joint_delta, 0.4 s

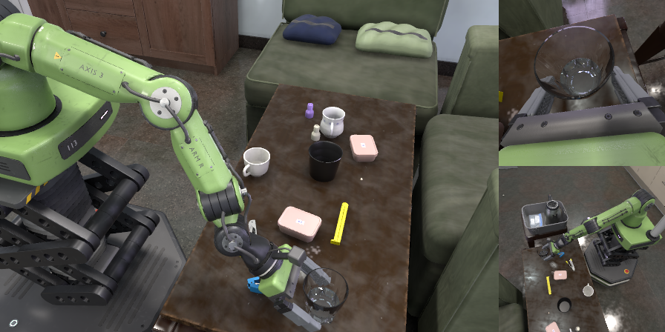R joints -11 103 -34 59 -9 -32 -147, 631 -43 39, 77 0 -64, -1 -100 0, 94. Torso joints 57. Camera 644 -488 778, -24 71 -67, 95 31 -1

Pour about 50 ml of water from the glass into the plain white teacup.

R511518499454506524504500
